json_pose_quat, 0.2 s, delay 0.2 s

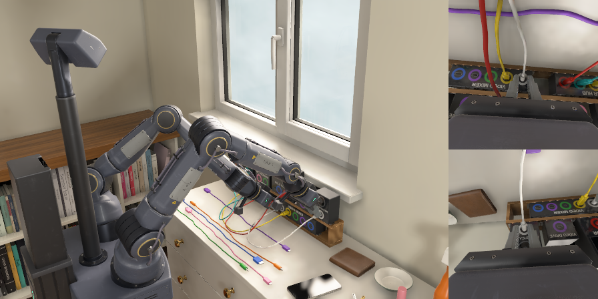R 636 -289 127, 55 0 -84, 0 100 0, 18. L 630 -82 54, 71 0 -70, 0 100 -1, 18. Base. Camera -312 -1281 927, 48 79 -39, 84 -54 -4
{"right": {"position": [0.636, -0.289, 0.127], "rotation": [0.286, -0.002, 0.958, -0.001], "gripper": 0.018}, "left": {"position": [0.630, -0.082, 0.054], "rotation": [0.384, -0.001, 0.923, -0.003], "gripper": 0.018}, "base": [0.000, 0.000, 0.000]}

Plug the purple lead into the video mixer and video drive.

{"right": {"position": [0.613, -0.285, 0.144], "rotation": [0.283, 0.115, 0.952, -0.035], "gripper": 0.022}, "left": {"position": [0.594, -0.066, 0.131], "rotation": [0.372, -0.016, 0.928, 0.004], "gripper": 0.026}}
